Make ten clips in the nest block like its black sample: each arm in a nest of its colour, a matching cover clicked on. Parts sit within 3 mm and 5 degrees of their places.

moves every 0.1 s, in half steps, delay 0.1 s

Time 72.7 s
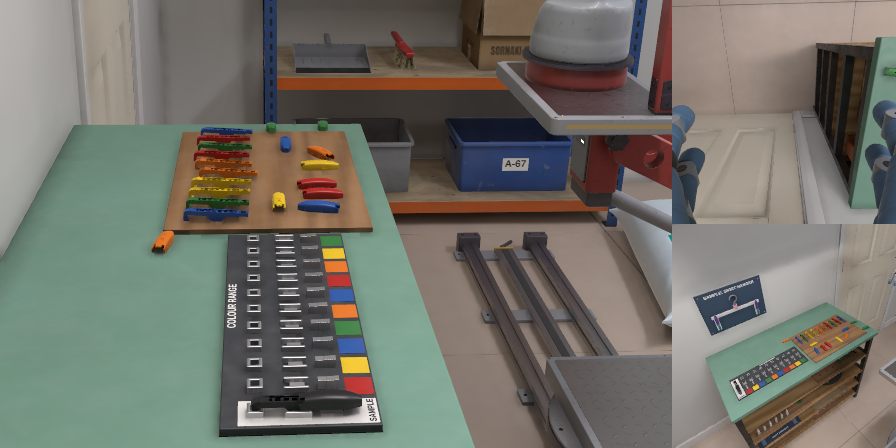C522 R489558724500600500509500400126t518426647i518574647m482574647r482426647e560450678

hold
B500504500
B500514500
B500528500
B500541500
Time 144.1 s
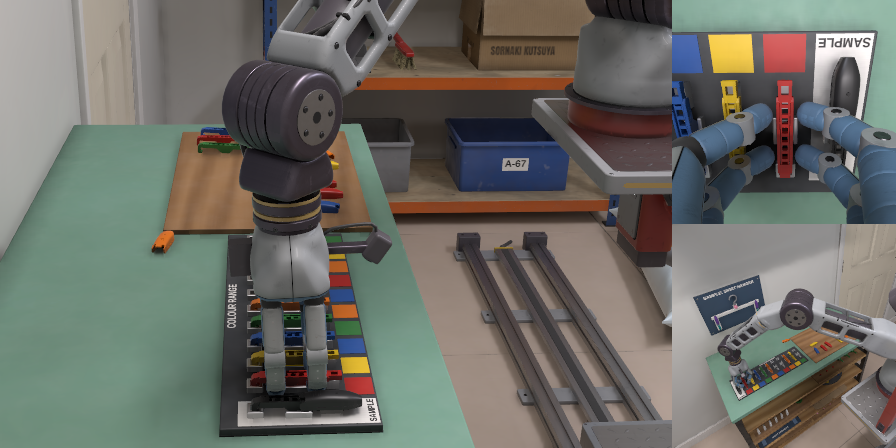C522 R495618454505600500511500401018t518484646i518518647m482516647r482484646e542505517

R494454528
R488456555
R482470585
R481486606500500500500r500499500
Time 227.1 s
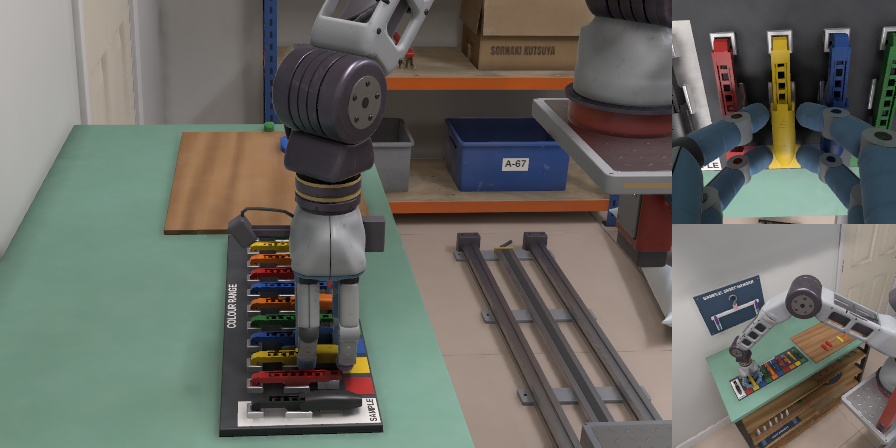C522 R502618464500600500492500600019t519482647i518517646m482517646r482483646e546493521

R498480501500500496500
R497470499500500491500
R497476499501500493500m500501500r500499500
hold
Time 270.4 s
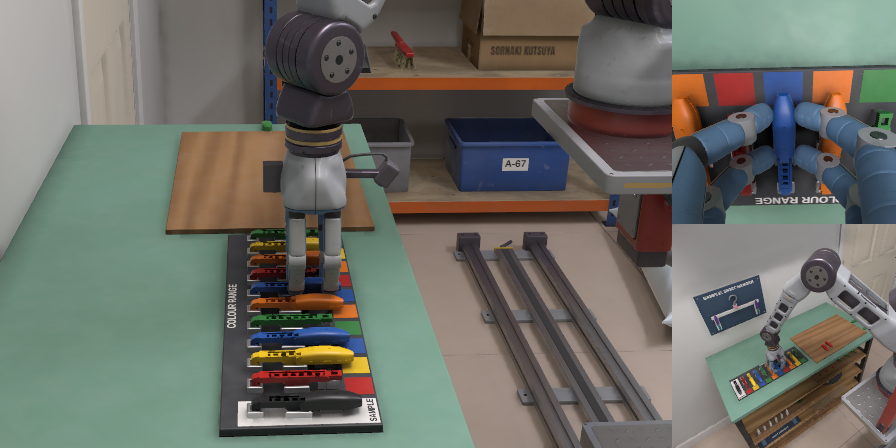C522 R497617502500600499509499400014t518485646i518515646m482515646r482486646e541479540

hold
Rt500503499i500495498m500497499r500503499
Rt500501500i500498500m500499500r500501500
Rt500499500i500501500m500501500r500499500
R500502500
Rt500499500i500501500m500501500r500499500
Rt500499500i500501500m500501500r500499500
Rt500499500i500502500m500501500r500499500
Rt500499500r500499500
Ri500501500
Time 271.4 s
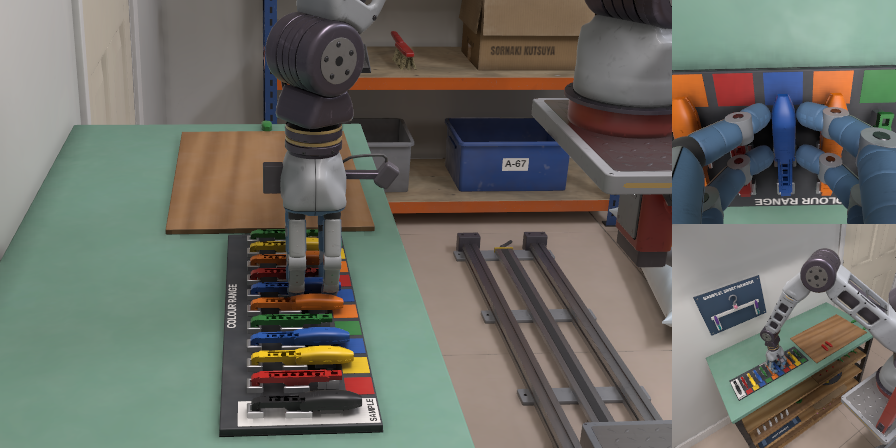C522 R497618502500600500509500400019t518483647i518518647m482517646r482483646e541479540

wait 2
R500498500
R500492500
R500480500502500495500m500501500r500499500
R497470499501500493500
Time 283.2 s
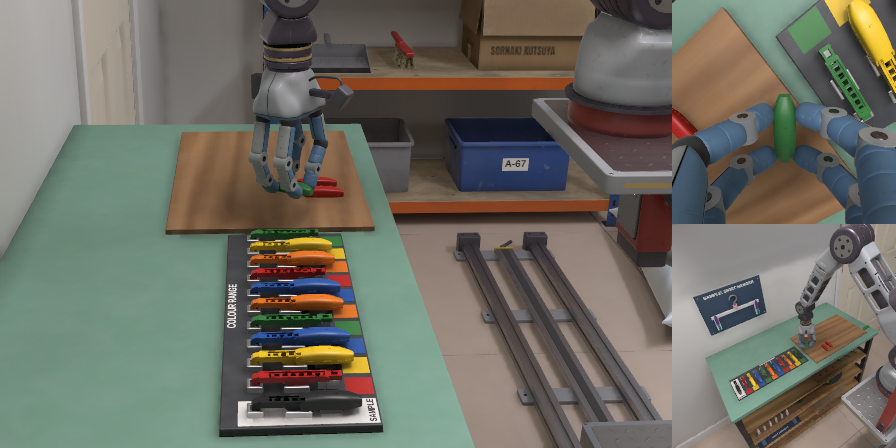C522 R489608553502600499451501413014t518486647i518516647m482515646r482486646e537467570

R519500385501472502500
R516500385501472502500
R516500385499472503500
R517500386499472503500
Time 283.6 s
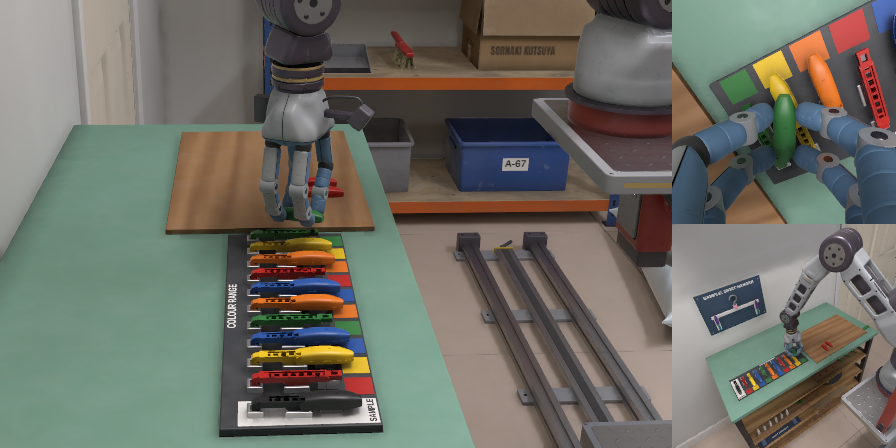C522 R492608529501600501469501405014t518486647i518516647m482515646r482486646e540469557

R517500386499472503500
R517500386499472503500
R518502388499472503500
R516508394499472503500i500493497
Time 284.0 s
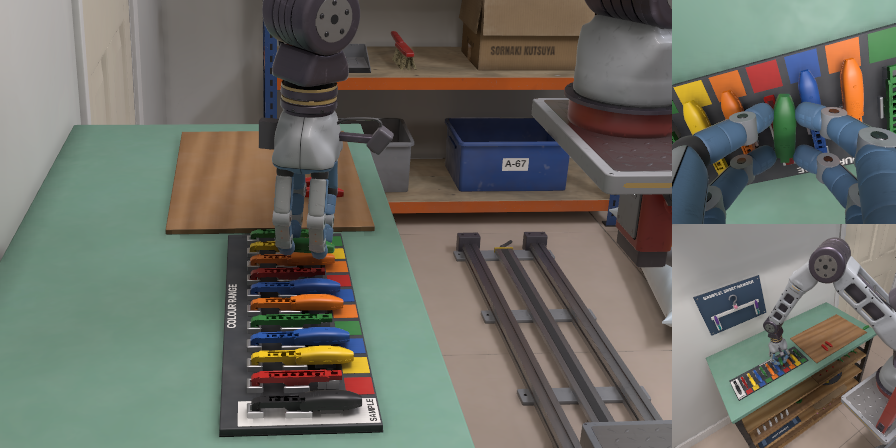C522 R496608506499600501488500401014t518486647i518516647m482515646r482486646e544473545

R514512403499474503500
R512514425499478503500
R508516449498484501500
R503516474498492501500
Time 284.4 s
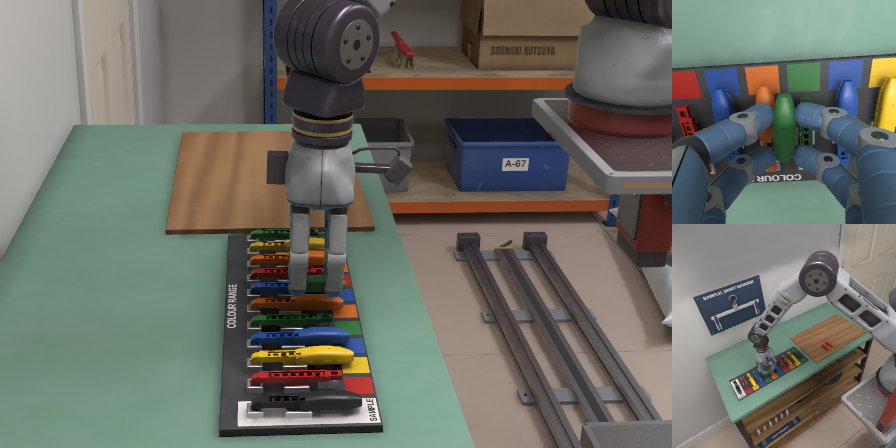C522 R499610486497600500507501400014t518486647i518516646m482515646r482486646e546479534

R502516490
R501510497
R498508501
hold
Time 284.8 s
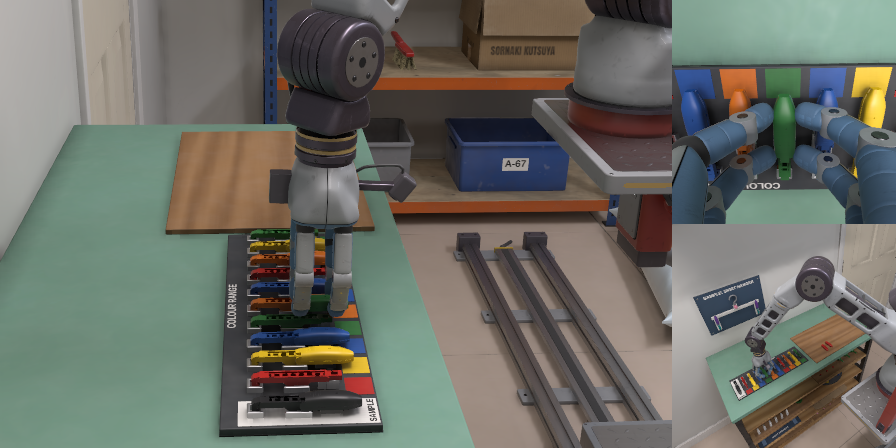C522 R500613483496600500510500401014t518486647i518516646m482515646r482486646e546482531

R501502502
hold
hold
R500502500
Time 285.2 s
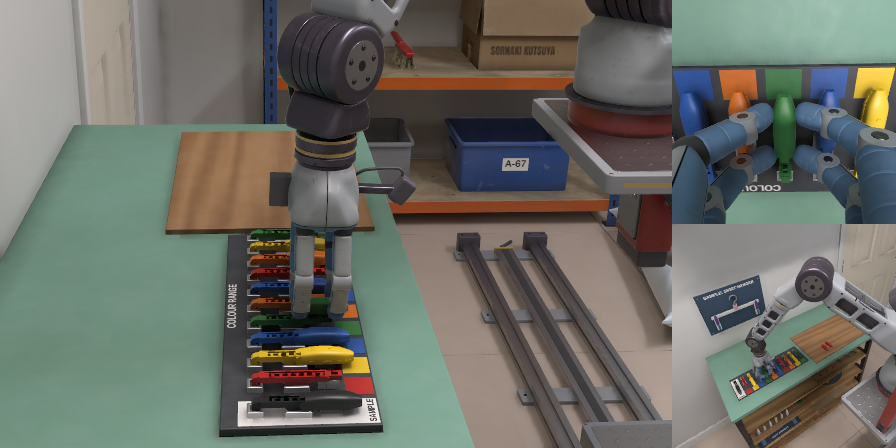C522 R500614483496600499510500401014t518486647i518516646m482515646r482486646e546482531

R500506500
R500510500
R500512500
R500514500
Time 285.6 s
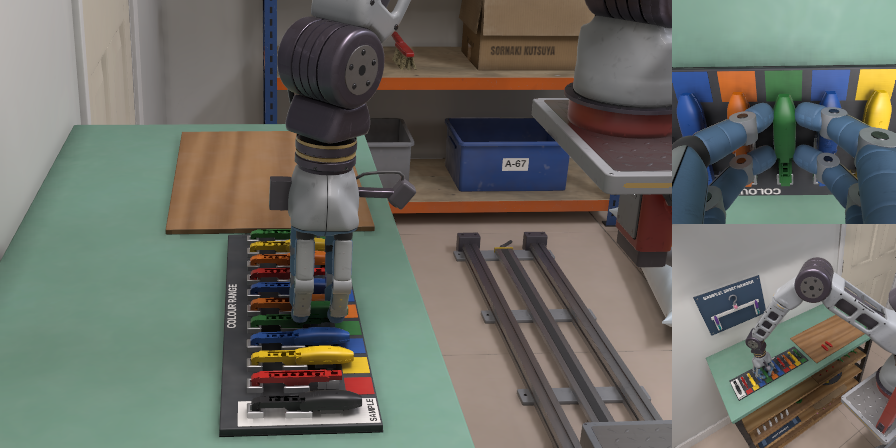C522 R500615483496600499510500400014t518486647i518516646m482515646r482486646e545483531

R500514500
hold
R500504500
hold
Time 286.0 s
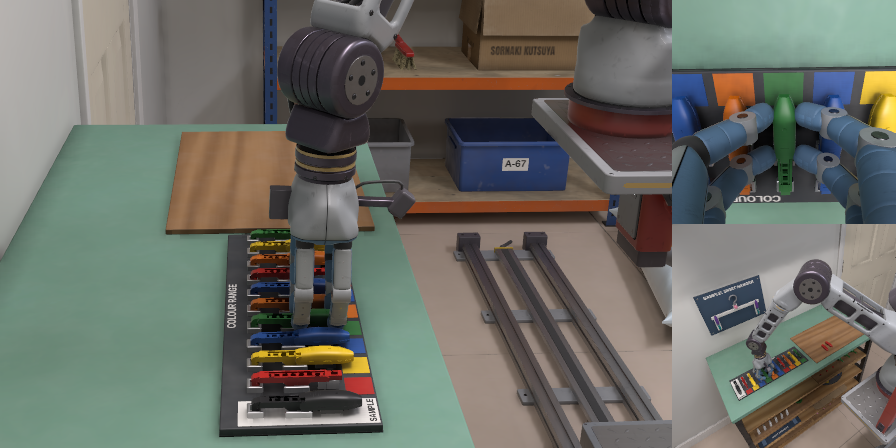C522 R500617483496600499510500400014t518486647i518516646m482515646r482486646e545484530

hold
hold
Rt500503499i500496499m500497499r500503499
Rt500501500i500498500m500499500r500501500
Rt500499500i500501500m500501500r500499500
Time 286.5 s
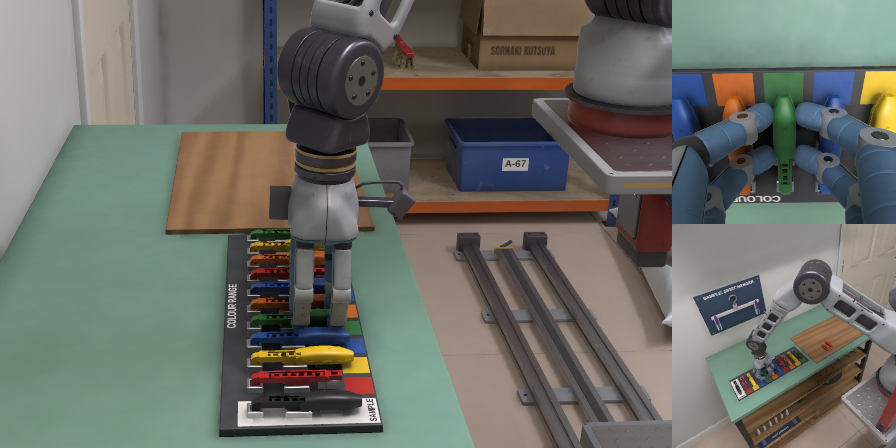C522 R499617483496600499510500400014t518486647i518516646m482515646r482485646e545484530

hold
Rt500499500i500501500m500501500r500499500
Rt500499500i500501500m500501500r500499500
Rt500498500i500503500m500502500r500498500
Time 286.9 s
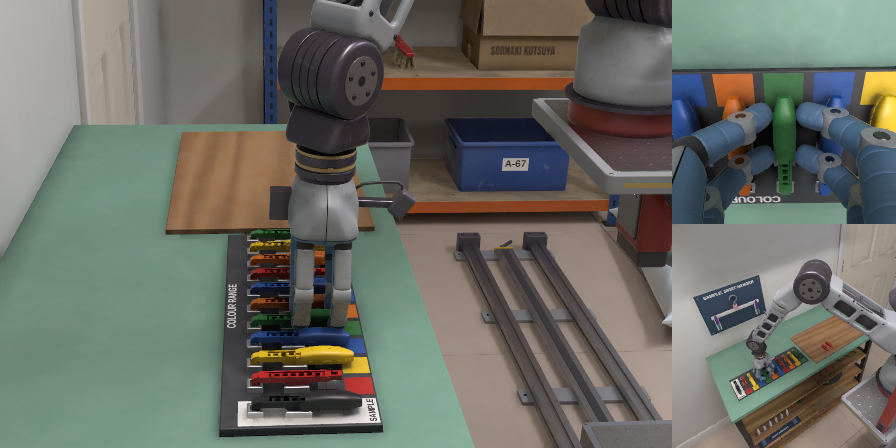C522 R500618483496600499510500401017t518484647i518517646m482516646r482484646e545484530

hold
Ri500503500m500501500
hold
Rm500499500
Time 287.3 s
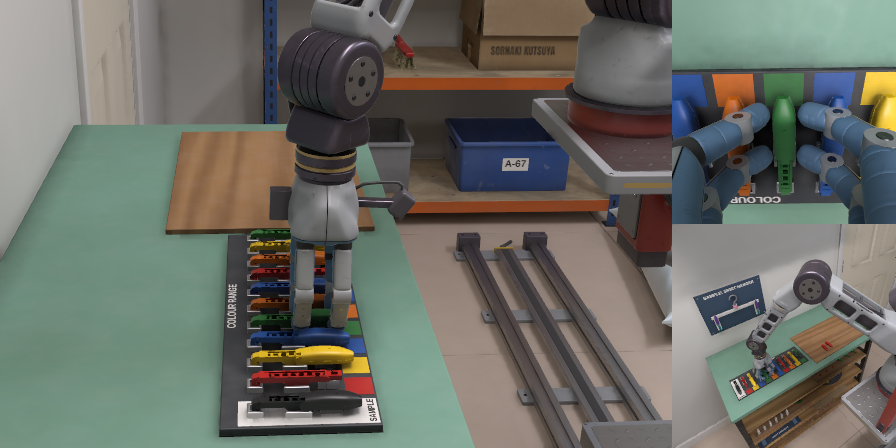C522 R500618483496600499510500401020t518482647i518518646m482518646r482483646e545484530

Ri500502500
hold
hold
Ri500502501
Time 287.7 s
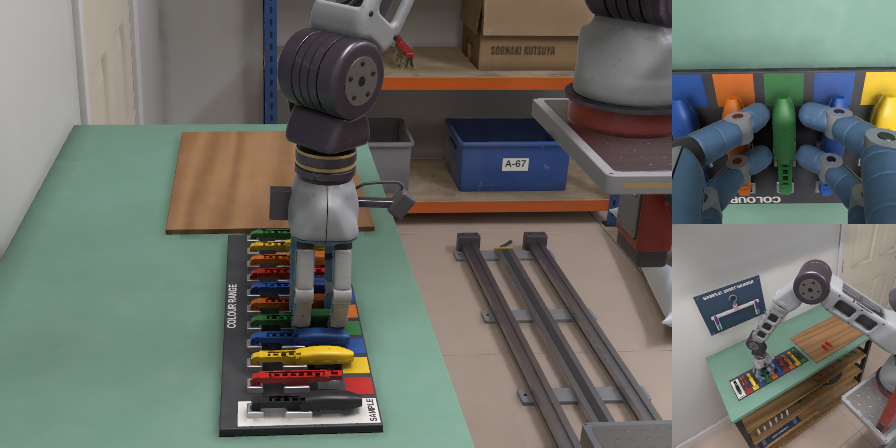C522 R500618483496600499510500401021t518482647i518519646m482517646r482482646e545484530

hold
R500498500i500502501
R500496500
R499488498501500497500
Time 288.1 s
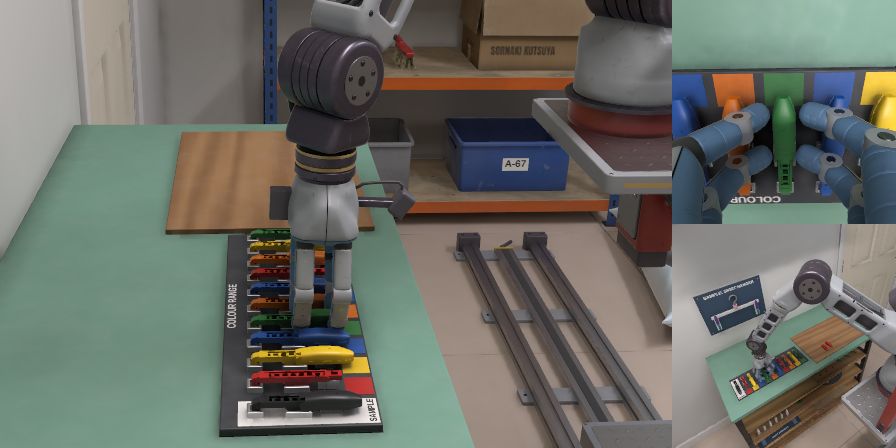C522 R500617483496600499510500401021t518482647i518519646m482517646r482482646e545484530

R497474499501500493500i500501500
R497472499501500493500t500499500i500499500m500501500
R498482501i500498500
hold
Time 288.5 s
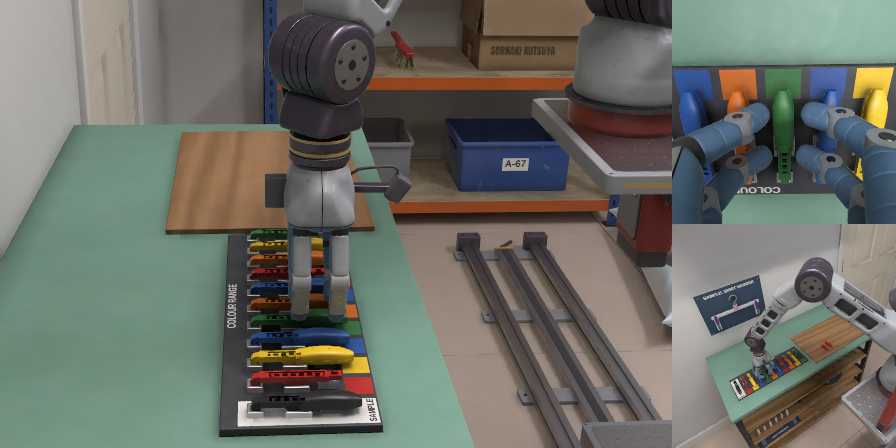C522 R499613483500600500510500401023t518482647i518521646m482517646r482482646e545483532

Rm500501500
Rr500499500
Rt500505499i500497500m500497500r500503500
Rt500506499i500495500m500496500r500505500
Rt500506500m500496500
